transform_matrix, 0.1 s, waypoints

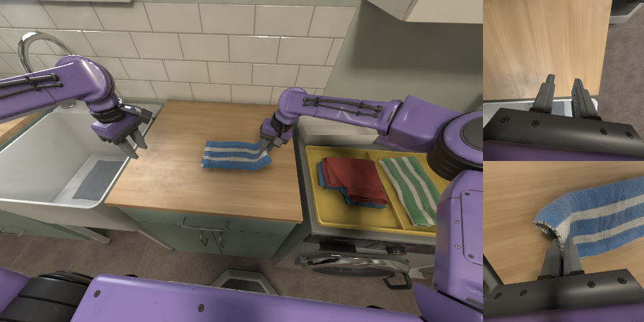R 560 -31 85, 0 29 -96, -4 96 29, 9. L 433 351 182, 0 0 -100, -97 23 0, 30. Base. Head 6 52. Camera 125 8 565, 61 6 -79, 10 -99 0
right matrix: -0.999 -0.042 0.002 0.560 -0.039 0.955 0.292 -0.031 -0.014 0.292 -0.956 0.085; gripper: 0.009
left matrix: -0.228 -0.974 0.000 0.433 -0.974 0.228 0.002 0.351 -0.002 0.000 -1.000 0.182; gripper: 0.030
base: 0.000 0.000 0.000
head: 0.104 0.907

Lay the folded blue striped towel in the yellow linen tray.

right matrix: -0.999 -0.040 -0.005 0.560 -0.039 0.939 0.341 -0.024 -0.009 0.341 -0.940 0.123; gripper: 0.005
left matrix: -0.228 -0.974 0.000 0.433 -0.974 0.228 0.002 0.350 -0.002 0.000 -1.000 0.182
head: 0.106 0.901
